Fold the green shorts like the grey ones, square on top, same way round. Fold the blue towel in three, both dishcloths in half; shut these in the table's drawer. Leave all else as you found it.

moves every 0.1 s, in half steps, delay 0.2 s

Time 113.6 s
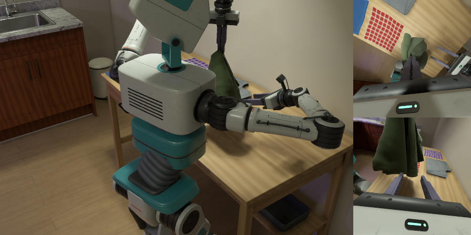C530 R573687599441541570577500564067e606648476 L543641618500600500595500470004e472594633

R499508521500486500500e510518544
R490508516e503516520
R485508512e501512509
R485508512e501508509
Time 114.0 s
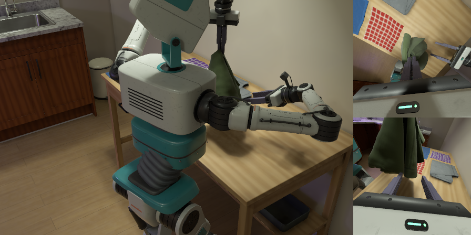C530 R573689605432541561567500574067e610651489 L543642618500600500595500470004e472594633

R486508514e501510509
R486508514e500514511
R484510513e500514511
R484508513e500512511
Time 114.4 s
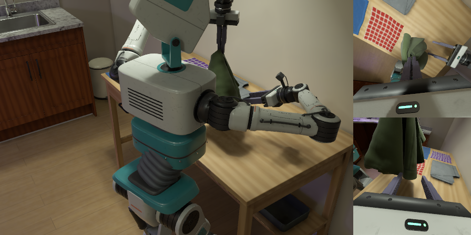C530 R570691607432541562567500574067e610653491 L543642618500600500595500470004e472594633

R485510512
R487508512
R486508514
R486508514
